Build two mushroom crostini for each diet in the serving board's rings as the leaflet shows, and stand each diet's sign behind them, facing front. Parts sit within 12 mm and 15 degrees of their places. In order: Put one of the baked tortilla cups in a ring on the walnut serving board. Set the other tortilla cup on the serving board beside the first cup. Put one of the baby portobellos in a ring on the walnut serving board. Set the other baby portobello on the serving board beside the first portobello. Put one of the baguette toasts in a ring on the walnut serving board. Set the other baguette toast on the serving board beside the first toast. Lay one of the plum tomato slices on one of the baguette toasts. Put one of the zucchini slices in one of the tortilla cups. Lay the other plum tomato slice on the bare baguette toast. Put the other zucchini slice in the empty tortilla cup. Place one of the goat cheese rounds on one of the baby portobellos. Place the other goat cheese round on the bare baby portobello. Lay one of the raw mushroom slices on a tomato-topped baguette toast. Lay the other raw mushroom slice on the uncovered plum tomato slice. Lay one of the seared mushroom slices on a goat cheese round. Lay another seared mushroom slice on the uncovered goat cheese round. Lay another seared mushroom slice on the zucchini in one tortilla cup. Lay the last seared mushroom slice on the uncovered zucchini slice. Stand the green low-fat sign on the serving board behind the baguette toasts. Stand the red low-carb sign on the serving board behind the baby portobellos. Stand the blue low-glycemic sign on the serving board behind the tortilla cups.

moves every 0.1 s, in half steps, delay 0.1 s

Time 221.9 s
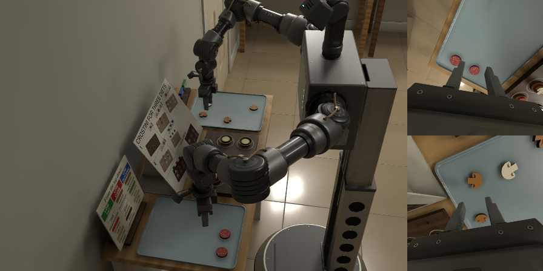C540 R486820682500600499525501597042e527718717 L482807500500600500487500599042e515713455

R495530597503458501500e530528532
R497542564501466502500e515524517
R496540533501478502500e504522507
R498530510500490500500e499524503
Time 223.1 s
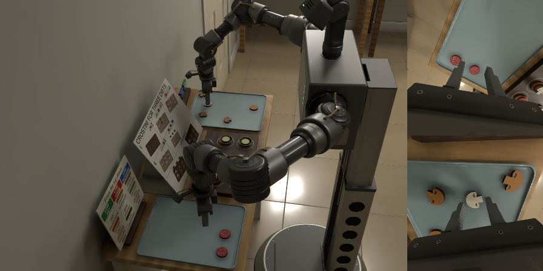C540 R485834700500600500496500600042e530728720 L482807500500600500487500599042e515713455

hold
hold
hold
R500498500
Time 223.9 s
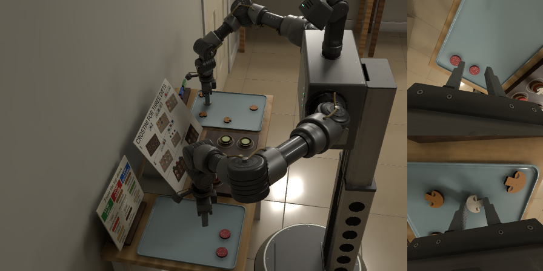C540 R485830699500600500499500600033e531725721 L482807500500600500487500599042e515713455

R520440402500534500500
R526472377502540499500e463492463
R529496367502544499500e449500447
R527500363500548500500
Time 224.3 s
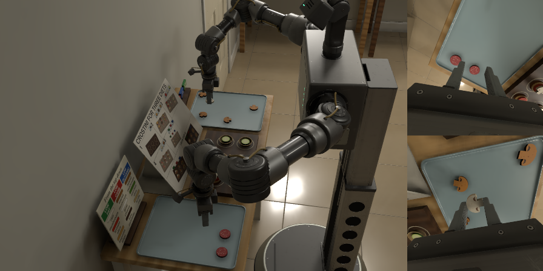C540 R490820679500600501523499597033e526722715 L482807500500600500487500599042e515713455

R529500362498552501500
R530502364497554499500
R531498366499554498500
R530500364500556500500e442512397
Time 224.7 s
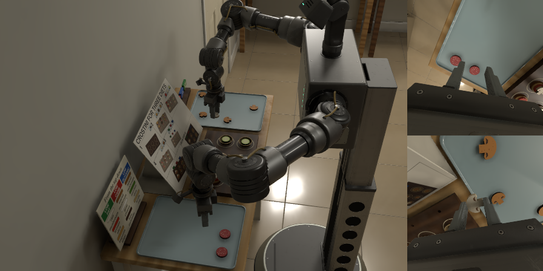C540 R495820652500600500556500583033e514725700 L482807500500600500487500599042e515713455

R528500365500558500500e445500387
R530500364500560500500e451490375
R528496365500558500500e460494372 Le500498500
R531500366500556500500e468502370
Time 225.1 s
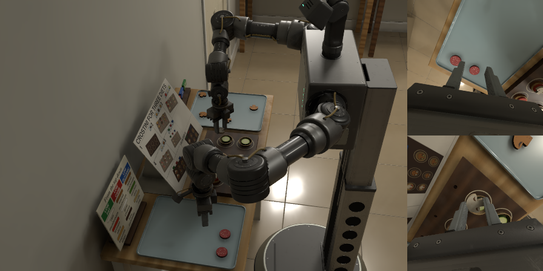C540 R501820624500600501584500555033e504725675 L482807500500600500487500599042e515713455

R529500367498556501500e480494367
R528498365498554501500e490494364
R528498365500552500500e496506368
R531500366499550498500e506520374
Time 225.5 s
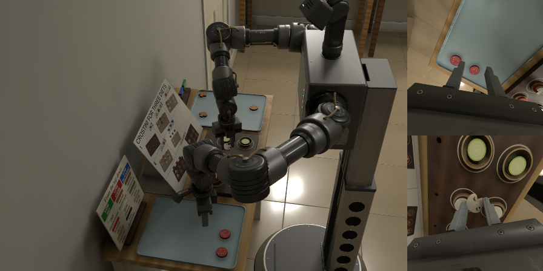C540 R506820597500600501598500520033e501725647 L482807500500600500487500599042e515713455

R527500375498546501500e512518382
R525504389498540501500
R519514412498534501500
R515526436500528500500
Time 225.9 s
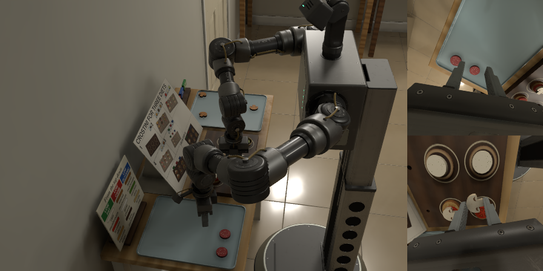C540 R512820572500600500599500489033e504729626 L482807500500600500487500599042e515713455

R507534465500518500500
R501530488
R498520501
R501506502
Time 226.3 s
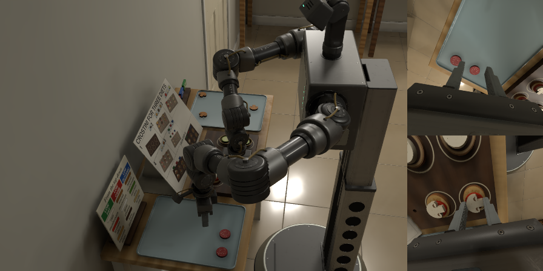C540 R513826566500600501598500479033e506734621 L482807500500600500487500599042e515713455

hold
hold
hold
R501500502500500500509
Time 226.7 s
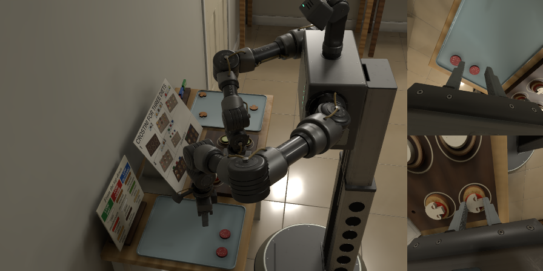C540 R513827566500600500598500479033e506734621 L482807500500600500487500599042e515713455

hold
hold
hold
R500500500
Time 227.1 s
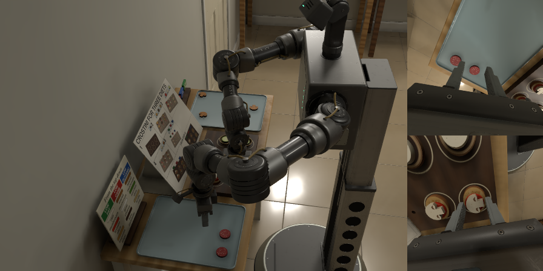C540 R513827566500600500598500479042e506734621 L482807500500600500487500599042e515713455

hold
R499490503
R499470507500502500500
R492458533500510500500e487462531
R483464573500520500500e478450567
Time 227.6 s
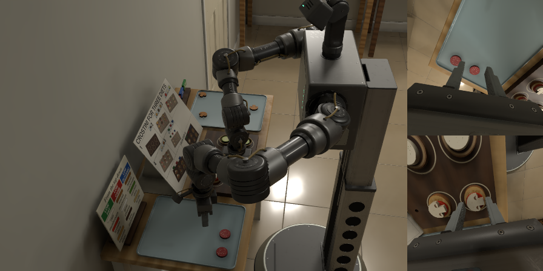C540 R513822568500600500597500476042e505730623 L482807500500600500487500599042e515713455

R474478609500528500500e475460602 Le500498500
R471492629500532500500e476478622
R470500636500536500500
R472502635500540500500
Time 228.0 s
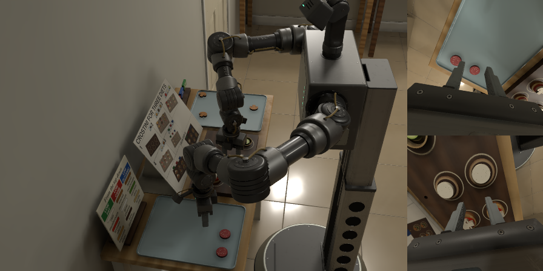C540 R507819592500600500590500456042e501725646 L482807500500600500487500599042e515713455

R473502632500542500500
R472500631500544500500
R472500631500546500500e523496630
R471502633502548499500e529492624
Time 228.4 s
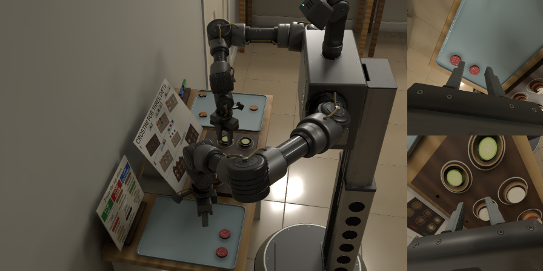C540 R501819619499600500572500431042e503725674 L482807500500600500487500599042e515713455

R471502633502548499500e538494615
R470500632500548500500e546494614
R472500631500550500500
R470500632500550500500
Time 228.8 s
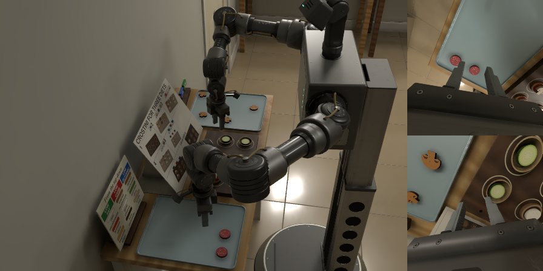C540 R496820646500600500544500410042e513724697 L482807500500600500487500599042e515713455

R472502631500550500500
R472502631500548500500
R471500633500548500500e557498570
R470500632503546501500e550494560
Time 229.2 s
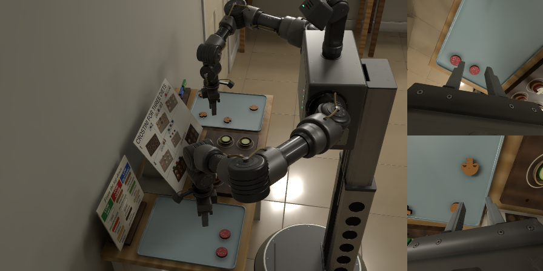C540 R490820672500600499512499401042e525725714 L482807500500600500487500599042e515713455

R470500632503546501500e546496551
R470502632501544502500e542502539
R469500630500542500500e532500533
R472504631500538500500e524504521
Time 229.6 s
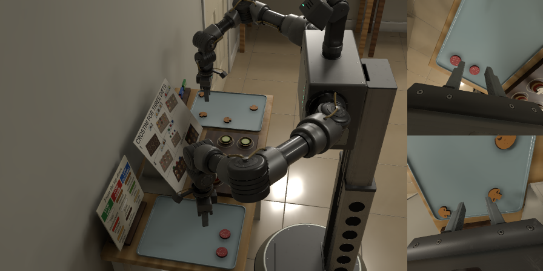C540 R484820699500600500481500402042e533724723 L482807500500600500487500599042e515713455

R473512616500536500500
R480530593503532501500
R485540564503526501500
R493542530503516501500
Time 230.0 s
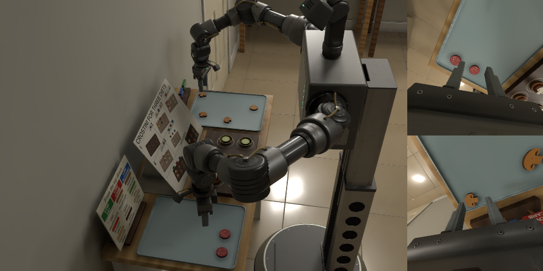C540 R480825719500600500459500409042e534728724 L482807500500600500487500599042e515713455

R497530508500508500500
hold
R499502498
hold
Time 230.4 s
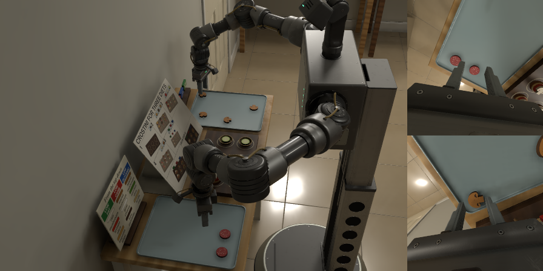C540 R480829720500600500456500410042e533731723 L482807500500600500487500599042e515713455

R500500500
R498502501
R496518502500498500500
R496534502
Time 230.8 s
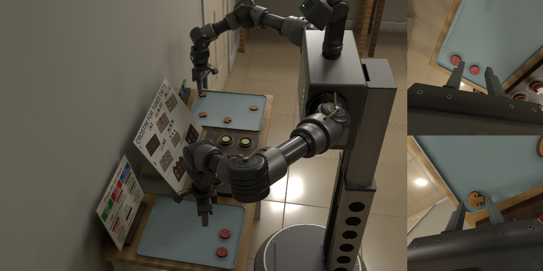C540 R479830720500600500456500410042e533732723 L482807500500600500487500599042e515713455

R498536501500498500500
R496524502501498502490
R498512501
R500504500
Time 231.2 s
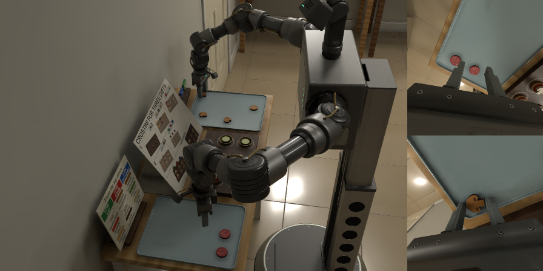C540 R479836721500600500457500410040e532735721 L482807500500600500487500599042e515713455

hold
R501496497
R501478497
R501454493500496500500
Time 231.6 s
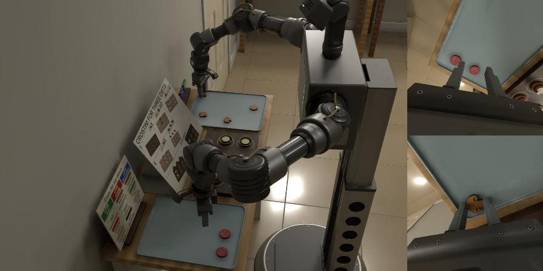C540 R479834720500600500457500410033e532735722 L482807500500600500487500599042e515713455

R506430468500484500500
R512422436500472500500
R517444400500462500500
R519474378499456498500
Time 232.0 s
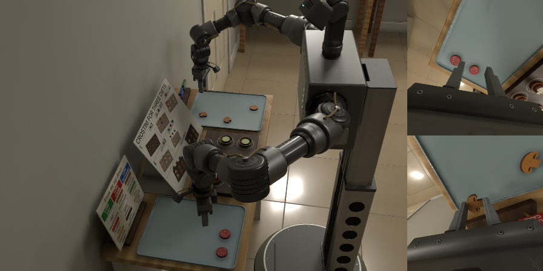C540 R480821709499600500473500404033e534727724 L482807500500600500487500599042e515713455

R522494366501450497500e467488470
R522498361499446498500e459488463
R524498360500442500500e454494454
R525498362499440498500e448496441
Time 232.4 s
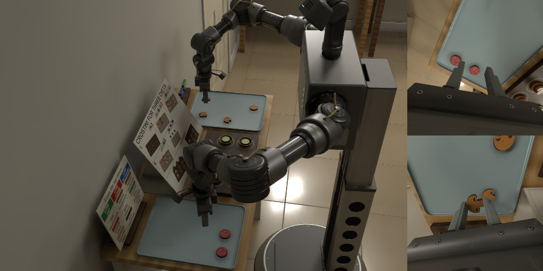C540 R485820681499600501510501400033e527725717 L482807500500600500487500599042e515713455

R524498365499440498500
R523496363499438498500
R523498363500438500500
R523498363500438500500e443496405
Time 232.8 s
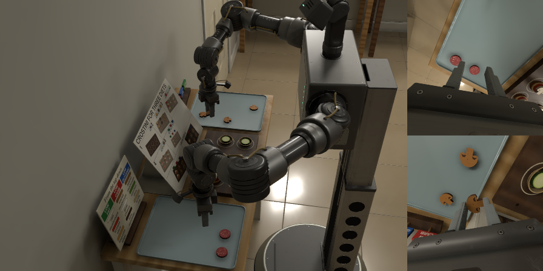C540 R489820654500600501550501414033e515725702 L482807500500600500487500599042e515713455

R523498363500438500500e446494393
R523496363499440498500e451494386
R524496365499444498500
R522496366498446501500
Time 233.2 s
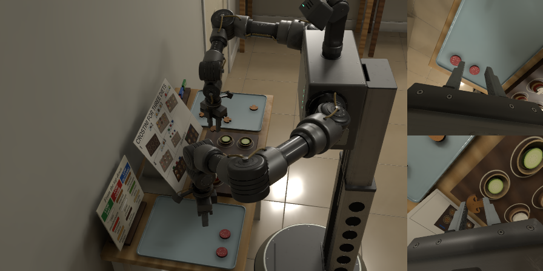C540 R494819626500600501581500442033e505724679 L482807500500600500487500599042e515713455

R521500373498450501500
R519502385500454500500
R517514409500460500500
R512526434500468500500e494512429
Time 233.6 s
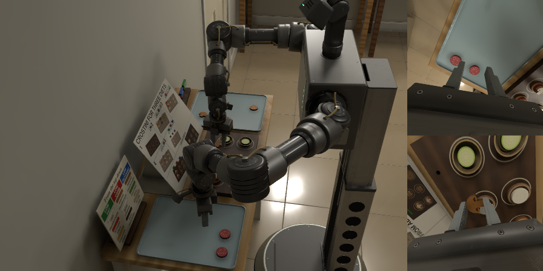C540 R497820603500600501596501471033e501725657 L482807500500600500487500599042e515713455

R505532466500482500500
R501528488
R501518502
hold
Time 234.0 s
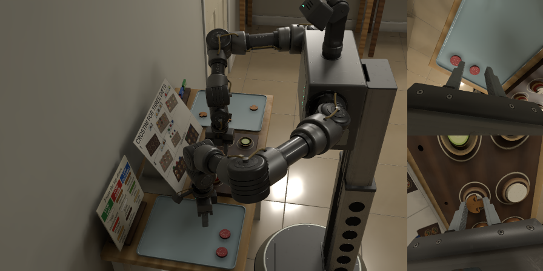C540 R498825598500600501598500479033e501728652 L482807500500600500487500599042e515713455

hold
hold
hold
R500502500500500500513
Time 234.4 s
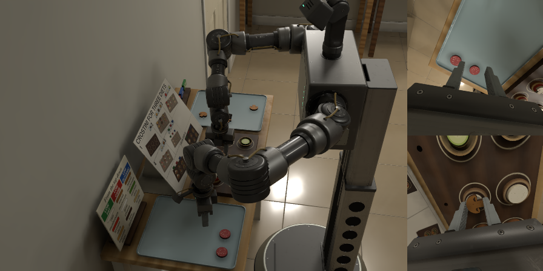C540 R498825599500600501598501479033e501729652 L482807500500600500487500599042e515713455

hold
hold
R500500500
hold
hold
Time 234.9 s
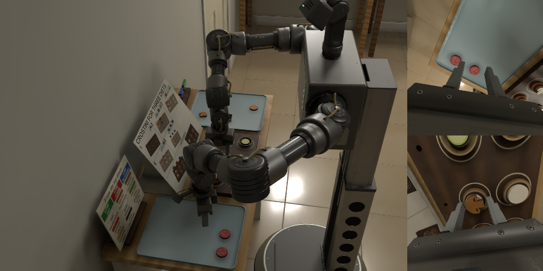C540 R498826598500600501598500479046e501729652 L482807500500600500487500599042e515713455

R499488503
R499470507
R493460530500504500500
R485466568499508498500
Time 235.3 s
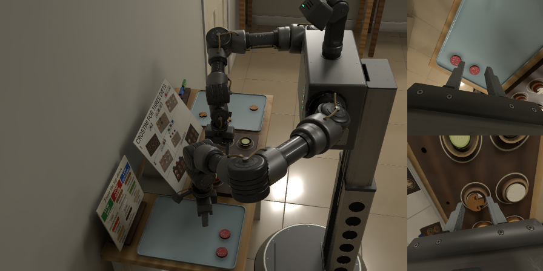C540 R498821600499600501598501478046e501725654 L482807500500600500487500599042e515713455

R476478604499512498500
R472492622498514501500e517486614
R469500630500518500500e523488614
R471504629500518500500e530490608
